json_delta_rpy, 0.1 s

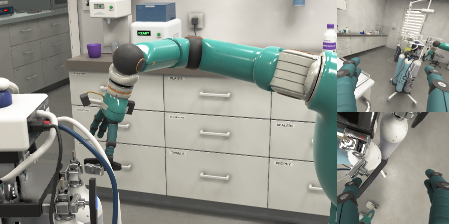R 199 -681 894, 0 -35 -94, -80 -56 22, 126, tips 0 -74 146, 12 74 147, -12 74 147. L 464 121 1082, 33 -94 -7, -93 -34 13, 126, tips 0 75 145, 12 -74 147, -12 -74 147. Camera 1217 -155 1311, -91 -31 -28, -32 95 -2

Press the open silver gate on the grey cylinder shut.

{"right": {"position": {"x": 7.1, "y": -0.7, "z": -3.0}, "rotation": {"roll": 1.0, "pitch": -2.1, "yaw": 0.6}}}
